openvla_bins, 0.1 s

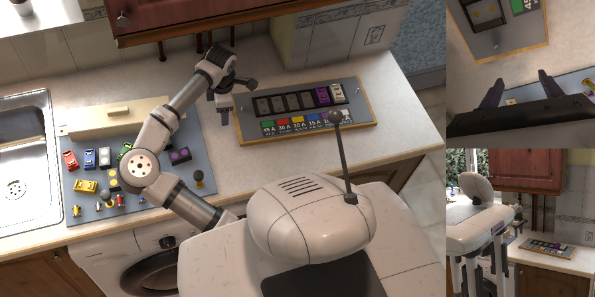R -1 -111 1414, 2 51 86, 15 85 -50, 70. Base. Camera 1252, -1 -51 -86

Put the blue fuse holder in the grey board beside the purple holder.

110 133 126 128 128 128 163 128 128 128
